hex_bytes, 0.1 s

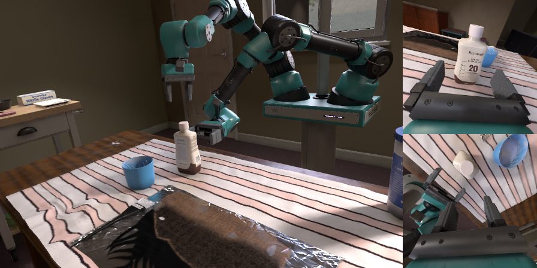R -89 151 865, -7 99 -10, -93 -10 -34, 54. L -35 293 866, -56 0 -83, -83 0 56, 94. Camera 394, -3 31 95, 99 10 0

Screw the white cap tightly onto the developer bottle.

done
